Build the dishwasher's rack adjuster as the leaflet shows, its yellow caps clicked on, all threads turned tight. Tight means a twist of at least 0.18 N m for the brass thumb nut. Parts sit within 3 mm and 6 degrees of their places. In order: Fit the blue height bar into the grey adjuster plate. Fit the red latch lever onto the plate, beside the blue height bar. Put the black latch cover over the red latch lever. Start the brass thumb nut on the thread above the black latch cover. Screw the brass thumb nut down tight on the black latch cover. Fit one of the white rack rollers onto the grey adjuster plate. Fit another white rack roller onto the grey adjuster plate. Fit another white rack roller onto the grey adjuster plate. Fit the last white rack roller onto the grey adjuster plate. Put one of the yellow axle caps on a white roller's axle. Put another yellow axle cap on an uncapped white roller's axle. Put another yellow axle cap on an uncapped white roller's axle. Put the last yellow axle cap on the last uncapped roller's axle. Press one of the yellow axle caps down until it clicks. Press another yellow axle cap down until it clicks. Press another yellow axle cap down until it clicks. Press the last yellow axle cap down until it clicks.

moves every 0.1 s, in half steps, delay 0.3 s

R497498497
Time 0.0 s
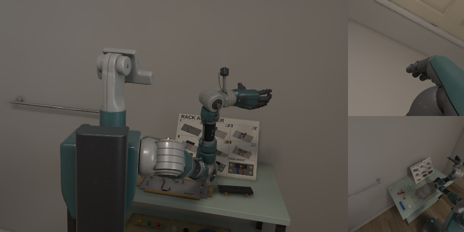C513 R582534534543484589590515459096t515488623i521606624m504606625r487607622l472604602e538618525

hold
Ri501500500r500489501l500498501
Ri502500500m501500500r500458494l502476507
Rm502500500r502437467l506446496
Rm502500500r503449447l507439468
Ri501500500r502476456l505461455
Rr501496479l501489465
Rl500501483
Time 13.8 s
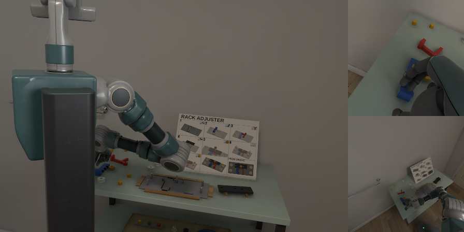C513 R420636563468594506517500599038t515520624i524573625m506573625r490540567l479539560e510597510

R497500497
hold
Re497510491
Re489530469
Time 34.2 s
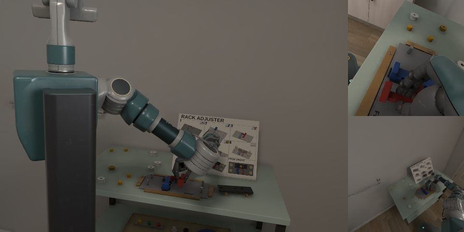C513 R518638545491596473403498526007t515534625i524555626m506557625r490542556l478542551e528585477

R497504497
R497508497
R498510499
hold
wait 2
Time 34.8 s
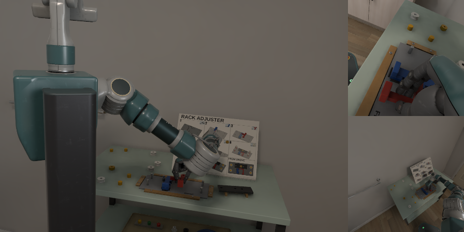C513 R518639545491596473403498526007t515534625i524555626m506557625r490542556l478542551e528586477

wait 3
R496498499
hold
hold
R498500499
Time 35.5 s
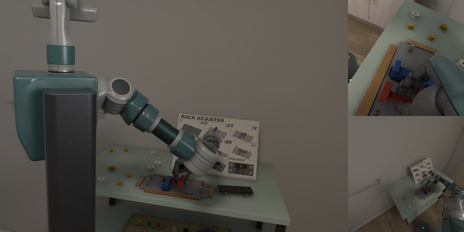C513 R518640545491596473403498526007t515534625i524555626m506557625r490542556l478542551e528586478

hold
R498502499
R498508499
R498514499497500501500
R498518499
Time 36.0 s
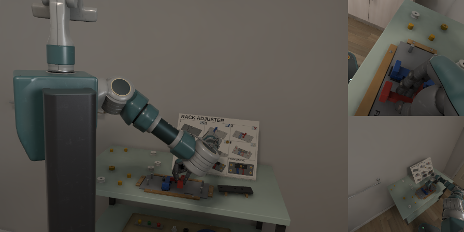C513 R518640545491596473403498526007t515534625i524555626m506557625r490542556l478542551e528586478

R498516499
R498516499
R498512499t504516495i498490496m500494498r500501499
R498506499
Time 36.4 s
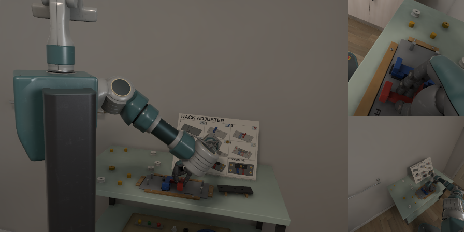C513 R518643545490595471403498526007t515534625i524555626m506557625r490542556l478542551e527587479

hold
hold
R499500497t502508498i499495499m500497499
Rt499500500i499500500m499500500
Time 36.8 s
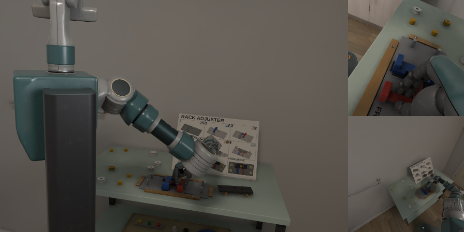C513 R518645545490595472403498526007t516533625i524555626m507556625r490543556l478542551e527588479

R498500499t500499500i500501500m500501500
R498498499t500499500i500502500m500502500
R498492499t501499500i500502500m500503500
R498484499t500498500i500503500m500503500
R503464499500502500500t500493499i500511499m500508500r500499504l500500502
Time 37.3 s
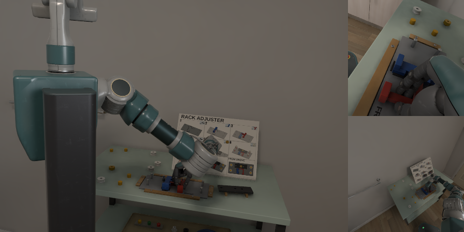C513 R518645545490595472403498526011t515531625i524556626m506557625r490543556l478542551e527588479

R515446501500510500500t500488499i500515499m500513500l500499503
R550438502497532501500t500485499i499518499m500516500r500498507l501497504
R585444503493552502500t500483500i499518500m500517500l501498505
R611462503493566502500t500482500i500517500m500518500r500501503l500500503
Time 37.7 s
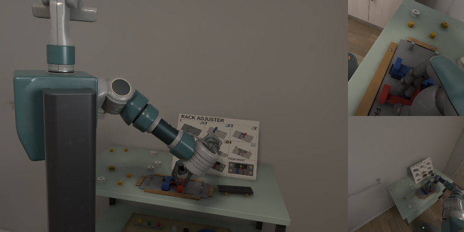C513 R519638545490595472404498528026t515525624i524566626m506566625r490542559l478541553e528586478

R617482503496572501500t500486500i500514500m500515500r500500502l500500503
R618494501502574494500t500493500m500509500r500500502
R613498502506572487500e503492478
R607500502511568478500l501500501e500494468
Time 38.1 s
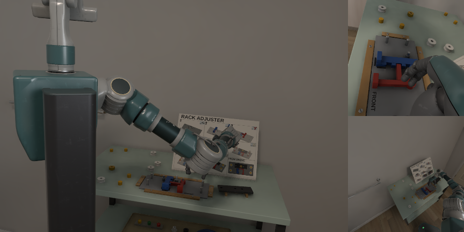C513 R540630546476594476425498566068t515505624i524588626m506588626r490541563l478540557e530583475

R601504502512566470500r500499501
R594508502509562465500
R585512503508558465500
R564522504505544472500
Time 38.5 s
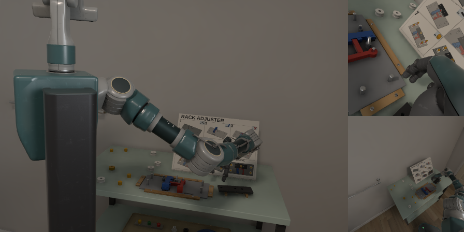C513 R560630547478597491460499592074t515502624i524591625m506591625r490541565l479539559e530582470

R541528503503530480500
R518522504500514487500
R504508501500504494500
R497500501
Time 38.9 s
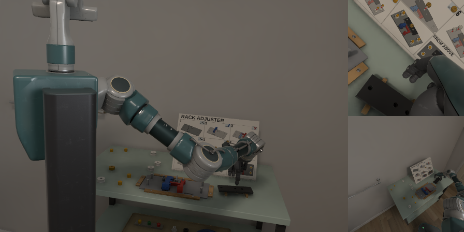C513 R577633547496600500496500600074t515502624i524591625m506591625r490540566l479539559e527584463

hold
R496502501t500503500i500498500m500497500
R496516501t500505500i500495500m500495500
R496530501t500505500
R497538501t500505500i500495500m500495500
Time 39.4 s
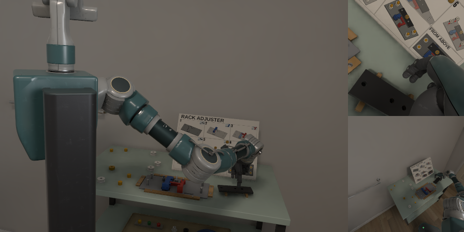C513 R579635547500600500500500600074t515502624i524591625m506591625r490540566l479539559e527585463

R497538501t500504500i500495500m500495500
R496530501t500504500i500495500m500495500
R496520501t500504500i500495500m500495500
Rt500504500i500495500m500495500
